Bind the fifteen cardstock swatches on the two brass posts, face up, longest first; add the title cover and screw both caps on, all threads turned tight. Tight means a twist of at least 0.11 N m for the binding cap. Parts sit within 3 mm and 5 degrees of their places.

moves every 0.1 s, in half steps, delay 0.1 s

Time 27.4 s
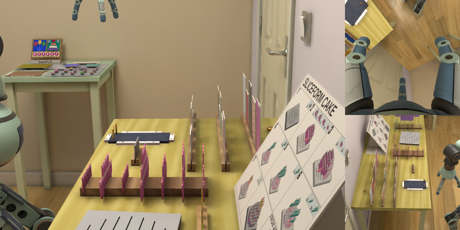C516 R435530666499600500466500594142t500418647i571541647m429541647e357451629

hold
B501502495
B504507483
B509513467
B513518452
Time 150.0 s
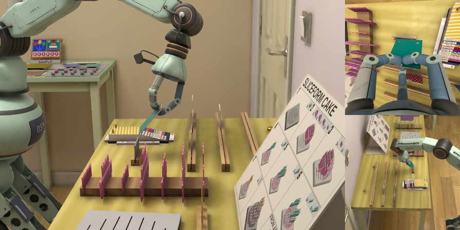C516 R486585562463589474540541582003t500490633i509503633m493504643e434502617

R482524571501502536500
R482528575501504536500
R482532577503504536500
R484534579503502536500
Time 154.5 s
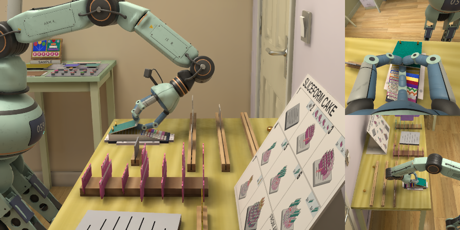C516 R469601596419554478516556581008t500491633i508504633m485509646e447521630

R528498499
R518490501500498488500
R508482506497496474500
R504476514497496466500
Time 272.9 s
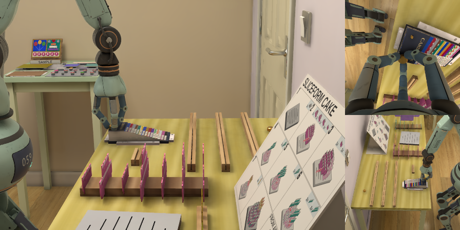C516 R452602591500600500596500472015t500486645i515504645m487510646e413462581

hold
Rt501512494i478504491m512480489
R500500500
Rt501509495i484499493m513488491
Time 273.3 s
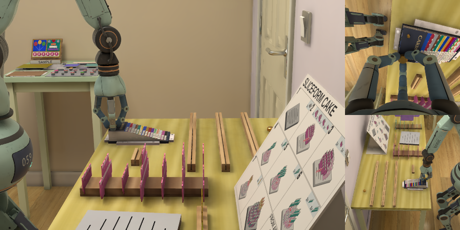C516 R452602591500600500593500463016t500486645i515506645m486510646e413462581

R502498498500502500500t500502499i494499498m505501498
Rt500497501i501498500m500511503
R504496498t500494501i502500500m498511503
R504496500500494500500t500493501i503502500m496510502
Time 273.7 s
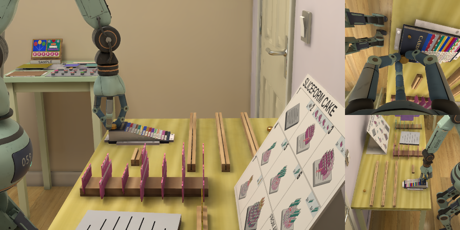C516 R451602591500600500593500463016t500486645i516506646m483500644e413461581

R502496500500466500500t500492500i505506500m495508500
R500498500500436500500t500494500i505507500m496506500
R498500500500420500500t500496501i502504501m498503501
R500500500500418500500t500498501
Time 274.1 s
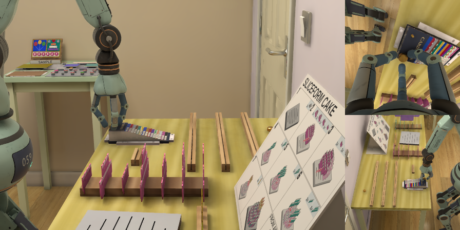C516 R452601591500600500599500487031t500477646i521511646m479511646e412461580

R500500500498418500500
R500500500498424500500
R500500500500452500500
R500500500
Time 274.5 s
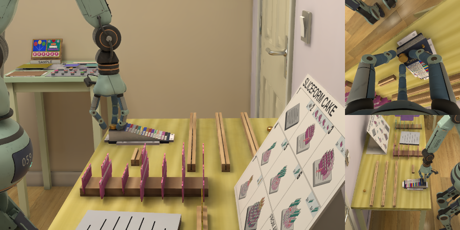C516 R452601591500600500589500546034t500475647i522512647m478513647e412461581

R500500500500498500500
hold
Rt500505500i495498500m506497500
R500502500
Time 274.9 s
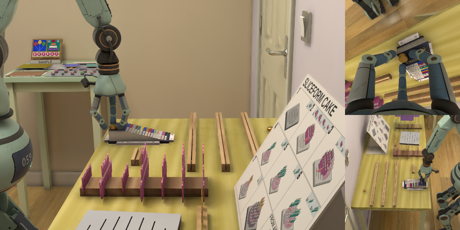C516 R452601591500600500585500552033t500476647i521512647m478512647e412461580

R502504500t500505500i495497500m506497499
Rt500505500i495497500m505497499
Rt500501499i499499499m502498499
Rt500504498i494496497m507496497
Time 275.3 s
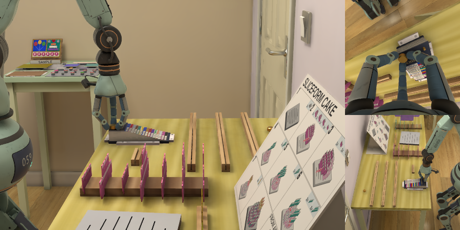C516 R452602591500600500585500552020t500482647i516509647m485509647e413462581

R500500500500504500500t500509496i488493493m513492493
R500500500500524500500t500514493i481489489m519489488
R500500500500542500500m518490489
R500502500500546500500i483491490m516490490
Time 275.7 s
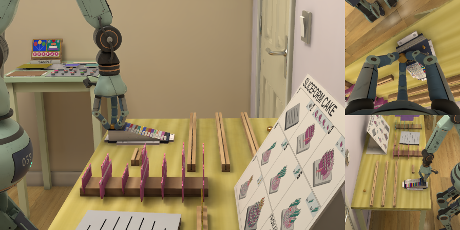C516 R452602591500600500591500542016t500484645i515507646m487508645e413462581

R498502500500544500500
R500502500500546500500i481494490m514489491
R500500500500552500500i480495490
R500500500500556500500i479497490m512487491
